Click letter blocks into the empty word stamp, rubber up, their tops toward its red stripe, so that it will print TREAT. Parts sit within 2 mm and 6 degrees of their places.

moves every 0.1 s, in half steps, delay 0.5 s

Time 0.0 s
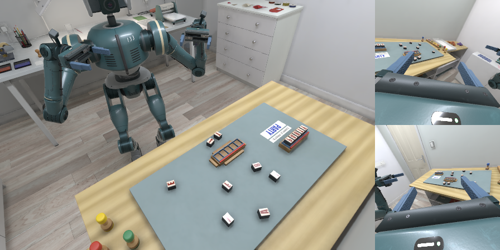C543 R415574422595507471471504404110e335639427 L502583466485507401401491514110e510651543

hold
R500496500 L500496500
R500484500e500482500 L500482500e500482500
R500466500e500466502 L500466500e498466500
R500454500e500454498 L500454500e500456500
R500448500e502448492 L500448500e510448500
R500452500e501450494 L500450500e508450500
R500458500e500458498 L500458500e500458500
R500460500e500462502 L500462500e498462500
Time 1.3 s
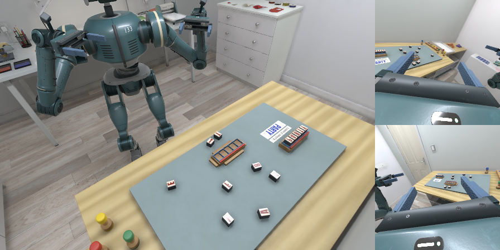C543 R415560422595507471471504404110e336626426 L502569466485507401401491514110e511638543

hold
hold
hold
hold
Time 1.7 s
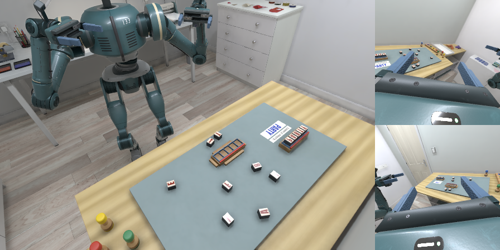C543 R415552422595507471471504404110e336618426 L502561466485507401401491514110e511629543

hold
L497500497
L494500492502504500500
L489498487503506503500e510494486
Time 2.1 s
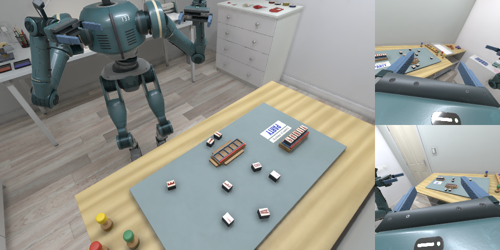C543 R415551422595507471471504404110e335616428 L502560466485507401401491514110e509628543

L484498482503506503500e512494478
L479500476505508503500e514492477
L474502473507512504500e517488473
L470502470509512504500e518484469
L465504467510512502500e521480466
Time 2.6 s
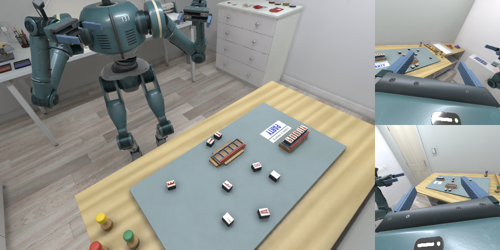C543 R415551422595507471471504404110e335616427 L501560465483508402402491516110e510627543

L461504466512512501500e523476464
L460506463514512501500e524472463
L458510463516512500500e524468461
L455514464519510498500e525464463
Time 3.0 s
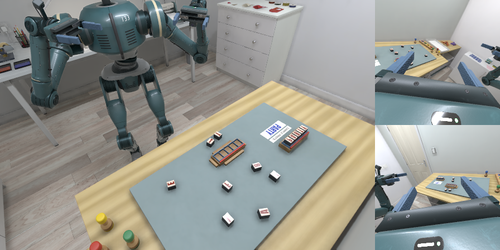C543 R415551422595507471471504404110e335616427 L496560460476512404403487523110e513625538

L457516467519508496500e523460464
L461520468521506497500e523458466
L464524471524504495500
L468528472522500493500
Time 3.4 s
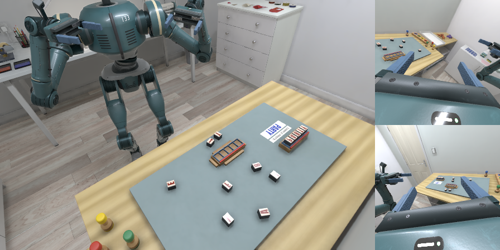C543 R415551422595507471471504404110e335616427 L487561452467521408406483530110e518620530

L474530473523498491500e519452474
L481534477523496489500e519446482
L490536481523492489500e518448486
L498538483523488489500e515452487
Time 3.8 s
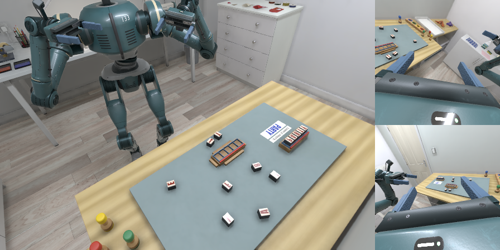C543 R415551422595507471471504404110e335616427 L478566444463536415407481532110e523611521

L505536487521486489500e514456491
L511534488519486488500e512452495
L516534492517484490500e510456500
L520532493515484489500e510464502
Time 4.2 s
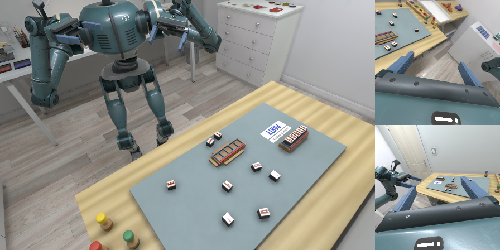C543 R415551422595507471471504404110e335616427 L472573439468553422405483527110e527601516

L524528495513484489500e504464499
L525524498513484491500e504468501
L527522500510484492500e505474505
L525520500510486494500e505478505
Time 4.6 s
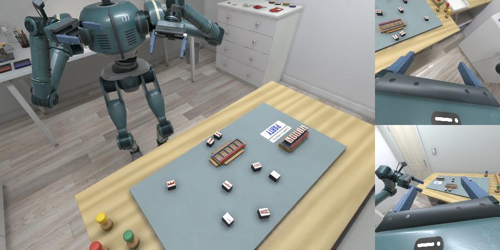C543 R415551422595507471471504404110e335616427 L474581436482568429402488514110e530590513

L521514499508488494500e503476503
L518510500505490495500e503482505
L514508501503492497500e503492505
L508506502e501494504
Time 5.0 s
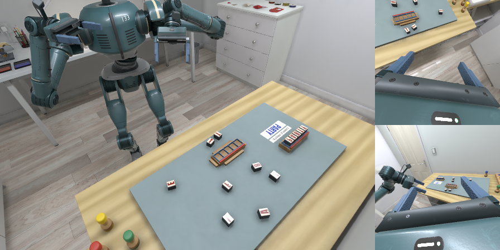C543 R415551422595507471471504404110e335616428 L479587435496575434400495500110e532582514

L504502501500498498500
hold
hold
hold
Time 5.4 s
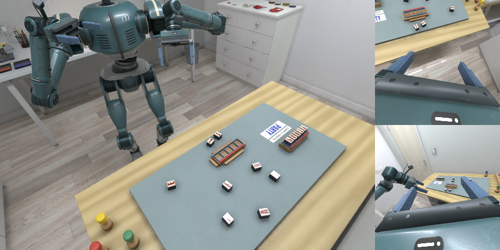C543 R415551422595507471471504404110e335616428 L484590435505578438400499491110e533577515

R512514503503500511460
R523532506506500524460
R525556500511506538460
R515578487517512549460
R493588469520522552460
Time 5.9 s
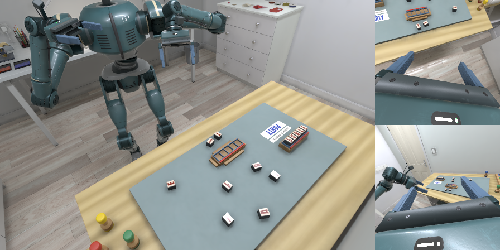C543 R415551422595507471471504404110e335616427 L485591435507579438401500489110e533577515

R472588454521532550464
R448582444522540544500e452458493
R430574440522544536500e421444501
R418562439520546529500e409436511
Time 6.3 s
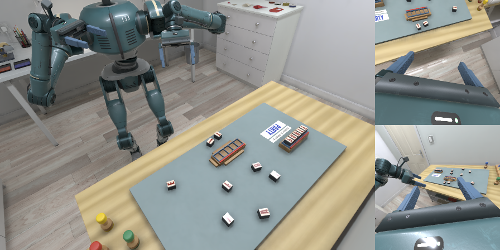C543 R419558422592525470469503405090e336610424 L485591435507579438401500489110e533577515

R417548445517544525500e420440516
R431534461512536517500e445462515
R450522476508526510500
R474510488
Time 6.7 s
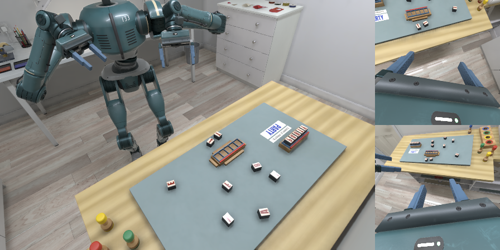C543 R414578413568561460447503415054e330601420 L485591435507579438401500490110e533577515

R493502496502504500500
hold
R502500500
hold
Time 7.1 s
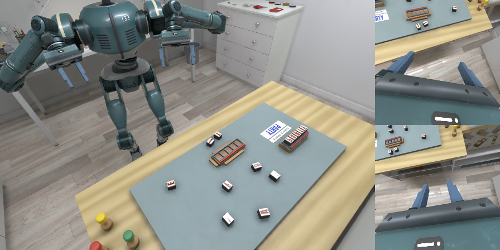C543 R397589402541577451423500437045e313590424 L485590435507579438401500490110e533576515

hold
B502501501
B510502505
B521505511
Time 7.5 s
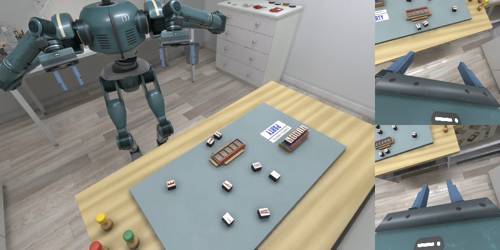C543 R393590400536579450419501442045e312589424 L485591435507579438401500490110e533576515

B531508516
B541510521
B549512525
B555514528
B559515530
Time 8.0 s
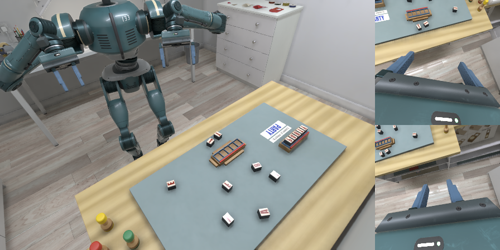C543 R395590399537579450419500441045e313589422 L486590434507578438401500489110e534576515

B562516532
B563517533
B562517532
B559516531
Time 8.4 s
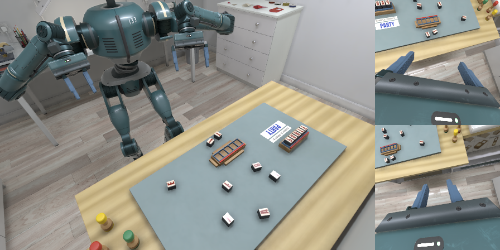C543 R413590384540579453423501436045e330589403 L502590425511578439401500483110e544576509

B555514528
B549512525
B541510521
B532508517
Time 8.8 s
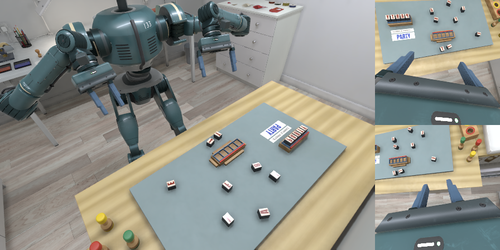C543 R443590364544579457430501429045e359589374 L528590413517579440404500473110e562576500

L498498501500500500500 B522506512
B511503506
hold
hold
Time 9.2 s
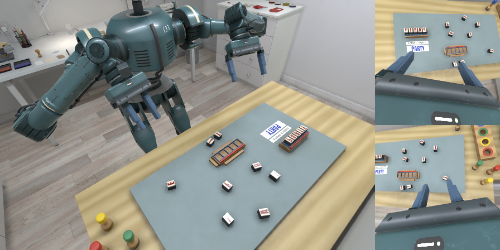C543 R473590348547579461436500423045e387589351 L552591404522579442406500465110e578576494

hold
hold
hold
hold
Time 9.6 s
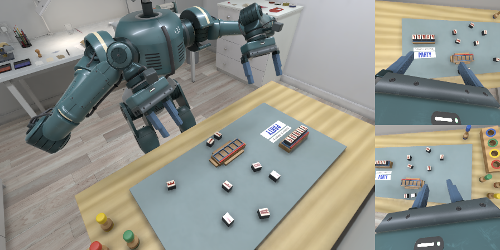C543 R486591342549579463439500421045e400589342 L563591401524579443408500461110e586576492

L500500500500500500460
L500500500500500500460
L500500500500500500460
L500500500500500500460
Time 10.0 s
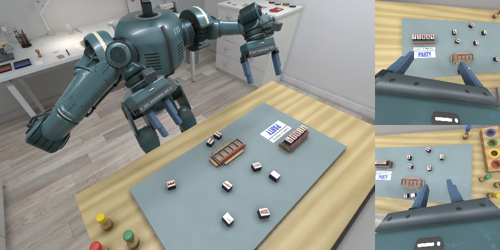C543 R485590342549579463439500421045e400589342 L562590402524579443408500461110e585576492

L500500500500500500460
L500500500500500500462
hold
hold
hold
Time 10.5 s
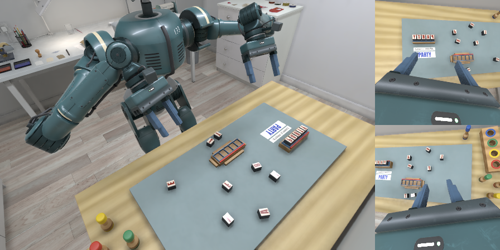C543 R485590342549579463439500421045e400589342 L562590402524579443408500461088e585576492

hold
hold
hold
L483512492500496500495
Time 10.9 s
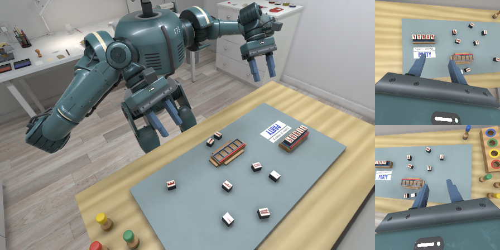C543 R485590342549579463439500421045e400589342 L562590402524579443408500461052e585576492

L465524481500492500500
L444540468502488500500
L429552460502482500500
L420558456502476500500
L415560452503472503500e470498369
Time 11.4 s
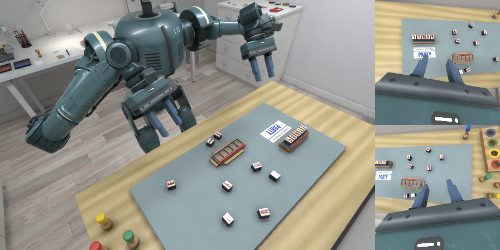C543 R485590342549579463439500421045e400589342 L562591402524579443408500461044e585576492

L415560452503472503500e462466376
L416558455502472500500e449448379
Re498498500 L416560457501472502500e438444384
L418564457501472502500e426452391
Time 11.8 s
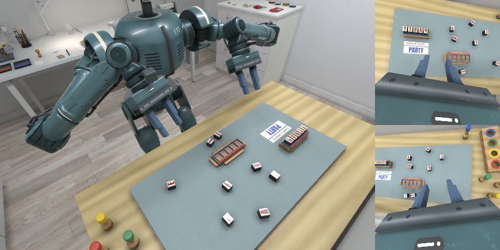C543 R485590342549579463439500421045e400589342 L549600394530579447413500451040e585580476

L429572462501476502500e425494410
Re498500500 L442574469500480502500e436532433
L463568483500488502500e461544464
L485552494500494502500e481530485
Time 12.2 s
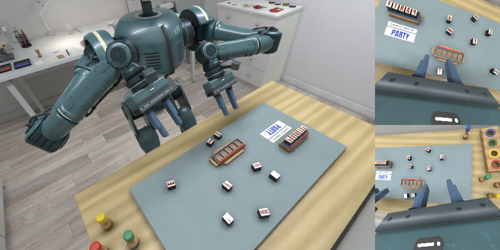C543 R485590342549579463439500421045e400589342 L530614384540581456426501433040e576575448

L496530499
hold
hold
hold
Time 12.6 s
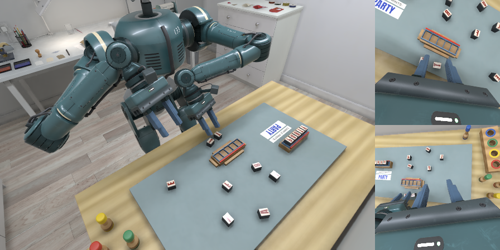C543 R485590342549579463439500421045e399589342 L516629377546581465438501421040e560573428

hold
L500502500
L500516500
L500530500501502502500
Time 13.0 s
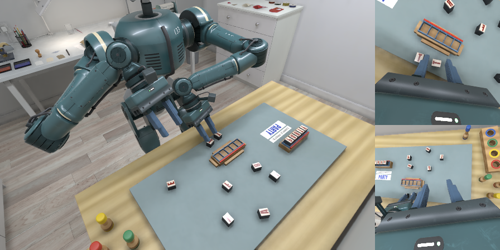C543 R485590342549579463439500421045e400589342 L515635376546582465440500420040e557577425

L500534500
L500532500
L498520501
hold
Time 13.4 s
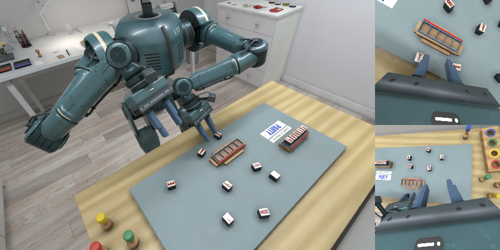C543 R485590342549579463439500421045e399589342 L515635376546582465440500420040e557577426

hold
hold
R489510493500490500500 L496478491500500500505
R479524485500480502500 L485458478500498500500
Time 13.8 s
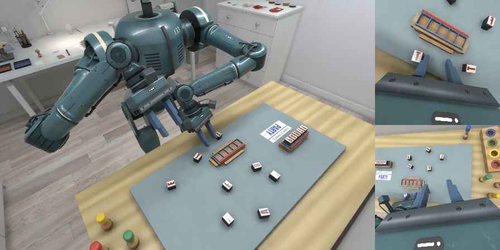C543 R485590342549579463439500421045e400589342 L514642376545582465439500421040e557581426

R466538477501464502500 L459464447500496500500
R459546474503448505500 L441482422500496500500
R454548470501442504500 L444496427500496498500
R456546471500444502500 L459506449
R464538477500458502500 L479506474
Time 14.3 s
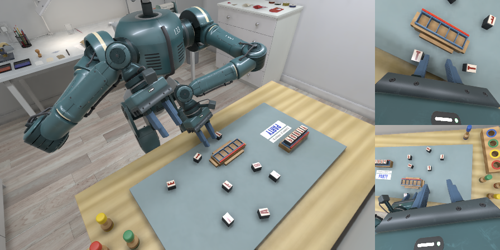C543 R485591342550579464442500419045e397589343 L514641376545582465439500421045e557580426

R475528484500472502500
R486516490500486502500
hold
hold
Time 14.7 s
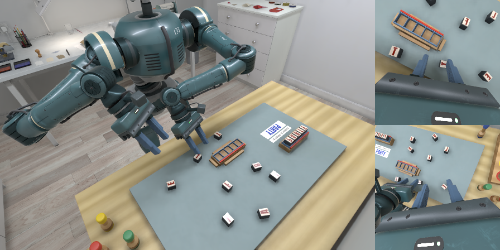C543 R476601336557581484473500404045e377588351 L504636362546582467441500419045e543579417

hold
L500512498
L502524499
L502526499500498502500
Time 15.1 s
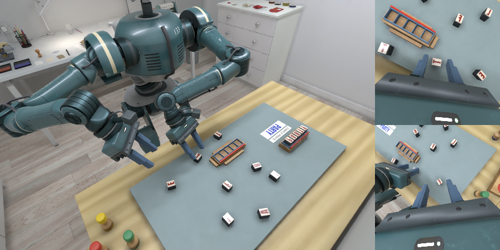C543 R470607332558582498496500400045e370586356 L501636359546582467442500419045e539580415

L500524498
L500516500
hold
hold
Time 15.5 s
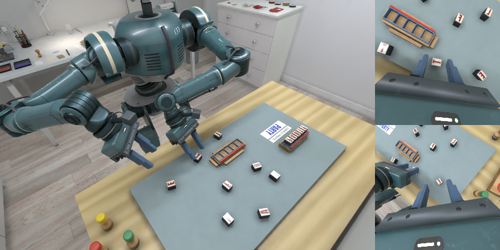C543 R470607332558582498496500400045e370586356 L501637359546582467442500419045e539580415

L500500500500500500460
L500500500500500500460
L500500500500500500460
L500498500500500500465
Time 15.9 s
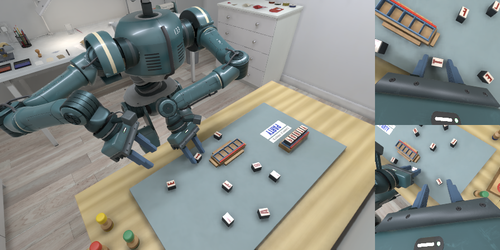C543 R470607332558582498496500400045e370586355 L501642358546582467442500418045e539583415

hold
hold
L500496500
L500478498500502500500
L502458499500508500500
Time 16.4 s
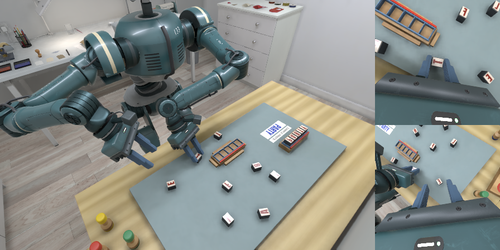C543 R470607332558582498496500400045e370586355 L501642358546582467442499418027e539583415

L505452495500534500500
L510456492500562500500
L514464491500574500500
L516470492500578500500
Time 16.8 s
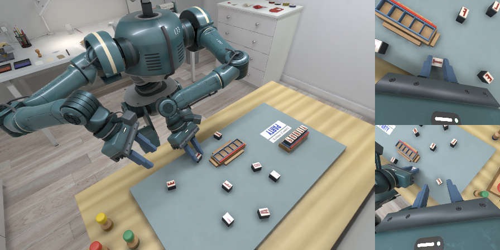C543 R470607332558582498496500400045e370586355 L501642358546582467442500418026e539583415

L518478494500578500500e576474562
L521484497500578500500e569480564
L521490499500580500500e564486567
L521492499500578500500e551492560
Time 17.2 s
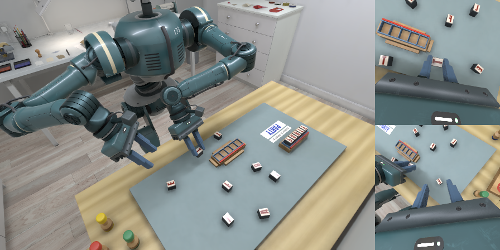C543 R470607332558582498496500400045e370586355 L502633357536582456423500436026e547576419

Re502500500 L523494499500572500500e536484548
L522498501500566500500e524492535
L524498502498564500500e520508529
L526500502500564500500e514528518
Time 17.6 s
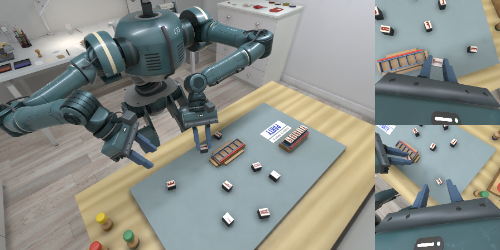C543 R470607332558582498496500400045e370586355 L506627356506582444401500490026e563570431

L528506503500560500500e507546512
L524518504500544500500e502544507
L517526504500526500500
L508516502
